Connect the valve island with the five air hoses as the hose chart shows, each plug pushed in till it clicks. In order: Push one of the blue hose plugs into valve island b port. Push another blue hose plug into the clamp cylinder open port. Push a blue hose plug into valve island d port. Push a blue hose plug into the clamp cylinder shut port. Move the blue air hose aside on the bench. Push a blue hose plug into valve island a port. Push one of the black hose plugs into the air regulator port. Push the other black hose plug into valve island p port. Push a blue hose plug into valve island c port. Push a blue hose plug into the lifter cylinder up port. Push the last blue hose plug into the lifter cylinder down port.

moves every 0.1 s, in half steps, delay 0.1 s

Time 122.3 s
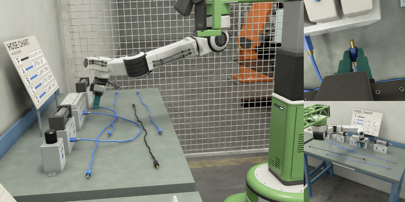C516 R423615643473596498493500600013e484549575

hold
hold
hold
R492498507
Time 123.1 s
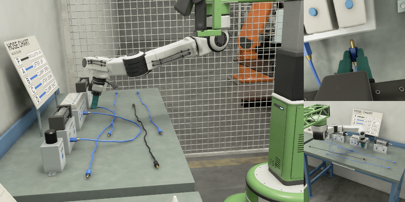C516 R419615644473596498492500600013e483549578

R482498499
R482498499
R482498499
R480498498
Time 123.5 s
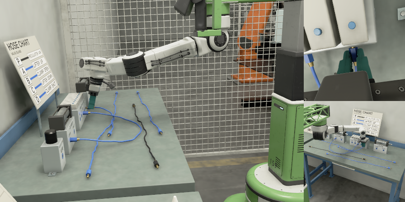C516 R416614644474597498492500600013e482549581

R478500499
R478500499e497494510
R473500499e497494510
R478500499e495492509
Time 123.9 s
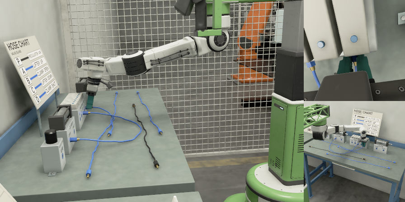C516 R414614644475597498492500600013e481548583

Re498498504
R489500499
R496500500
R500500500
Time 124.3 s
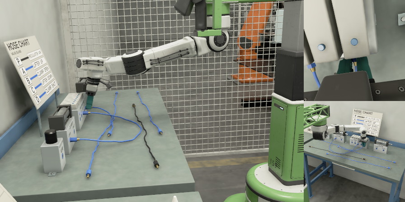C516 R414614644475597498492500600013e481548582

R502500501
hold
hold
R502498501500500500518
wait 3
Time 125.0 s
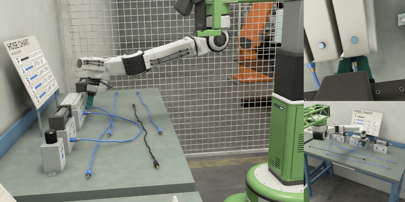C516 R414614644473596498493500600013e482548582

hold
hold
hold
R500500500
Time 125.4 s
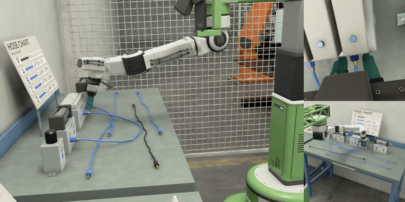C516 R414614644473596498492500600031e482548582

hold
R500500500
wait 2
R521470500
R543440496500496500500
R551430473500488500500e509464450
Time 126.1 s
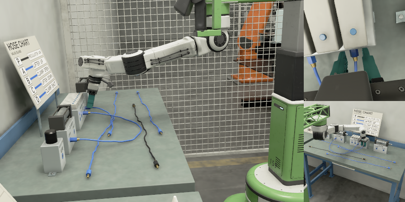C516 R418608644473596498491500600031e482546578

R549440445500480500500e517466436
R535464414498474499500e527480426
R521488395499472497500e534496425
R512500386501472498500e540500424
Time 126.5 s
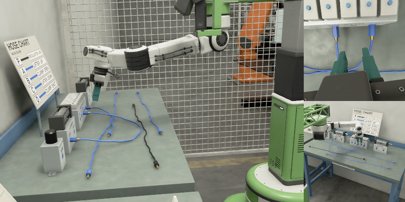C516 R426600628474596494475500597031e488542564

R512502386500470500500e542502427
R512502386498468499500e544504433
R511502388499468497500e545504438
R511502388501468498500e546500441
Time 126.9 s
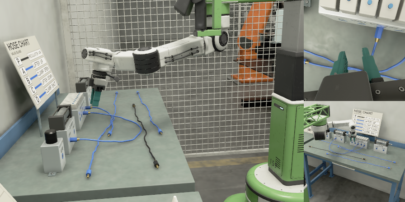C516 R429601604477596488454500589031e497542549

R511502388500466500500e546498445
R511502388498466499500e545500452
R511502388498466499500e546498454
R511502388500464500500e546500457
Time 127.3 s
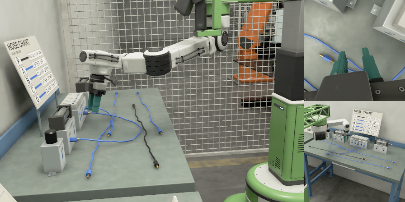C516 R432601580481597483433500574031e507542538

R511502388500464500500e543500462
R513502389500464500500e541502467
R513502389500466500500e539502471
R513502389500466500500e538498473
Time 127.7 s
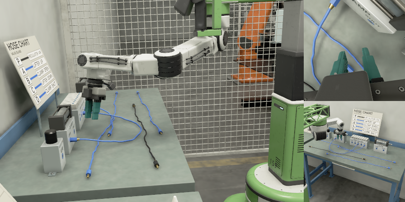C516 R435602556486597479416500554031e517542531

R513502389498466499500e533496477
R513502389498466499500e526498482
R513502389500466500500e522496485
R513502389500468500500
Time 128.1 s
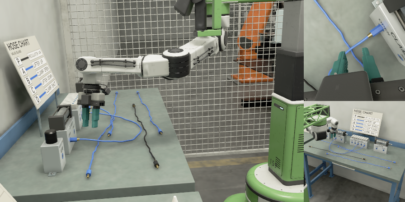C516 R438603533492597476405500532031e523542527

R512500390499470502500
R512502390499470502500
R512504390500470500500
R511514392498472499500e491496504
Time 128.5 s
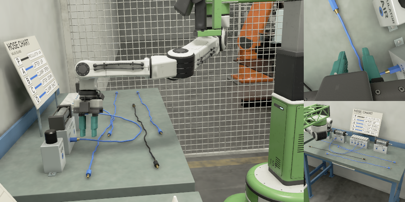C516 R441603509497597475400500510031e525542526

R510526398498474499500e485500510
R510538414497480501500e487510511
R509542439499484502500
R504528468
